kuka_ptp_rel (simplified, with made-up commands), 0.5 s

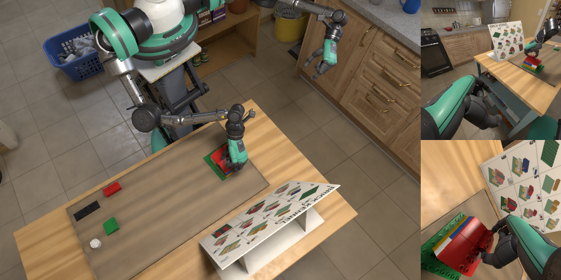R joints 47 12 -46 82 6 -104 26, 530 -130 969, -26 -44 -86, 96 -6 -26, 28, tips 15 17 124, 15 75 125, 6 45 62, -10 43 56, -22 42 51. L joints 36 62 -21 73 110 -82 -23, 477 373 1060, -28 -51 -82, -87 49 0, 38, tips 15 -10 124, 15 -84 125, 6 -43 74, -10 -40 66, -21 -39 59. Torso joints 362. Base. Camera 892 -485 2014, -40 31 -86, 66 75 -4

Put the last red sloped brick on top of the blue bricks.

R: PTP_REL {A1 -0.04, A2 -0.24, A3 0.00, A4 -0.79, A5 0.17, A6 0.42, A7 -0.06}
R: GRIP(13.6)
R: SET_thumb({thumb_x -1.3, thumb_y -9.8, thumb_z 1.4})
R: SET_index({index_x -0.9, index_y 8.7, index_z 1.6})
L: PTP_REL {A1 -0.01, A2 0.01, A3 0.00, A4 0.06, A5 -0.01, A6 0.02, A7 0.04}
L: GRIP(38.6)
